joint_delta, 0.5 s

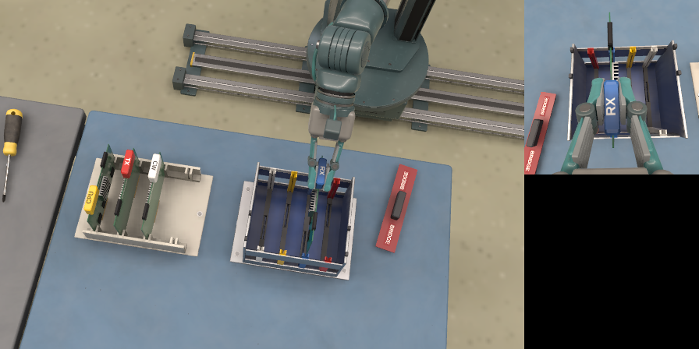R joints 16 101 107 115 14 -56 160, 859 -191 208, 73 0 -68, 0 -100 0, 13. Torso joints 607. Base. Camera 1265 -276 1182, -38 -2 -92, -14 99 4

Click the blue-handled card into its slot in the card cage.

R500492499499501508498487
